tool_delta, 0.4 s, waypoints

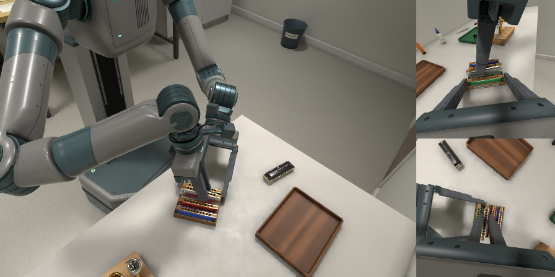R 35 574 367, 25 97 -5, -20 0 -98, 18. L 32 605 396, -17 55 -81, -98 0 20, 106. Camera 627, 6 72 69, 100 -8 0

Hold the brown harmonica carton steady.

R498500507500505500494 L500500500500500501497
